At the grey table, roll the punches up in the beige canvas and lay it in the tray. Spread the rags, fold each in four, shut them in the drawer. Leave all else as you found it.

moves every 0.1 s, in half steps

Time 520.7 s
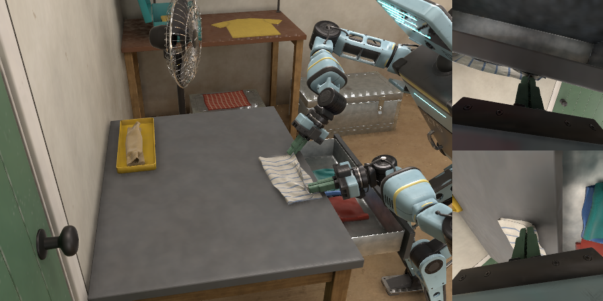C532 R546694554440577479577563513002e584624638 L555694507403526502500504400002e631674432

hold
hold
hold
L500500500500498500510
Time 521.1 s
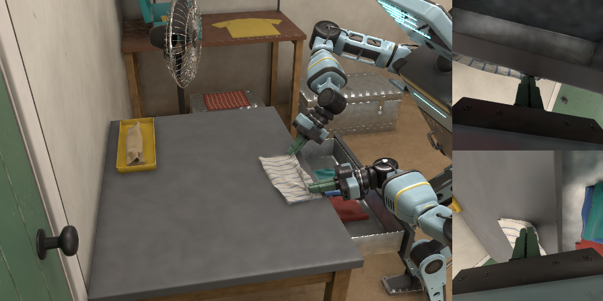C532 R546694554440577479577563513002e584624638 L555694507403524502499505400002e631675432

L500500500498498500507
hold
L502500500500500500505
L504500501
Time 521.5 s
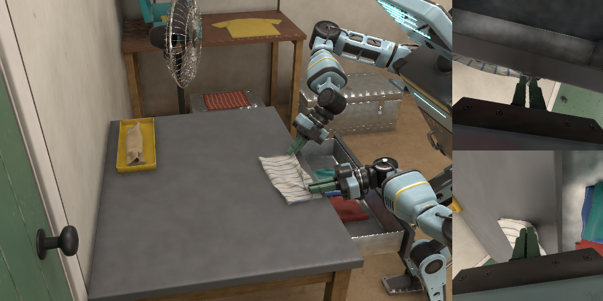C532 R546694554440577479577563513002e584624638 L555694507403524501500504400009e631675433

L504500501500500500509
L504500501
L508500501
L520498501500498498500e498494498
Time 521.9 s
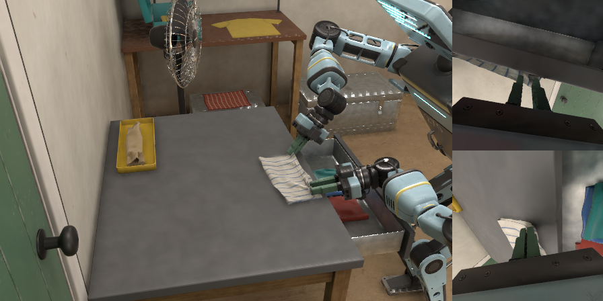C532 R546694554440577479577563513002e584624638 L557694507403524501500504400018e631675433

L533496499501498496504e503494494
L541492497501500494500
L543490495501500494500
L536486492504500490500
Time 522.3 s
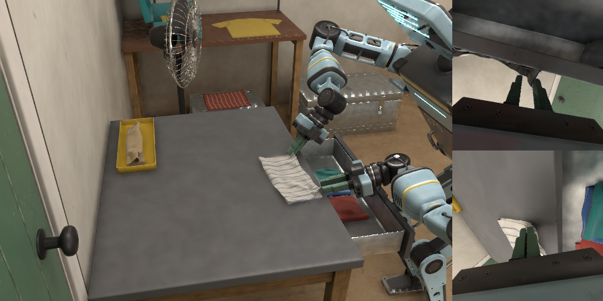C532 R546694554440577479577563513002e584624638 L565692507404527501500505400022e633674431

L528482489509500485504
L523474486511500482500
L519470485511500482500
L513464482511500482500
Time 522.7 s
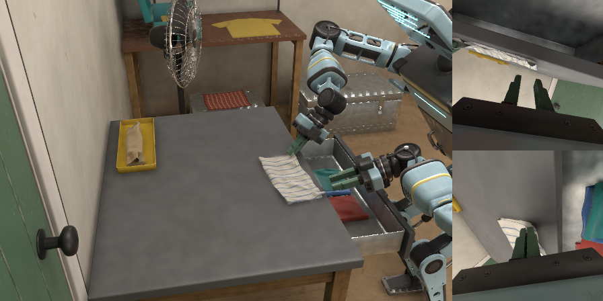C532 R546694554440577479577563513002e584624638 L571687504408539503501512401026e635669426

L509462481511500484500
L506476489508500489500
hold
hold
